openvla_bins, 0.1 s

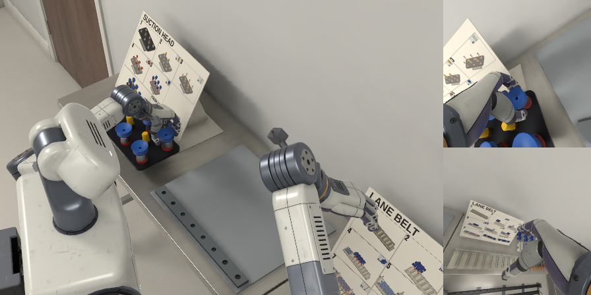R 207 139 1170, 3 71 70, 96 -22 18, 96, tips 15 -12 123, 21 106 124, 4 106 125, -13 107 122, -28 104 102. L -170 -34 1953, 3 72 69, -73 49 -48, 48, tips 14 -16 124, 24 -79 125, 6 -79 125, -9 -40 61, -21 -39 54. Base. Camera 1445, -3 -71 -70

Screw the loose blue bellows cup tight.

128 128 128 128 128 128 255 128 128 128 128 128 128 128 128 128 128 128 128 128 128 128 128 128 128 127 100 100 131 128 128 128 128 128 128 129 127 128 128 128 128 128 128 128 128 128 128
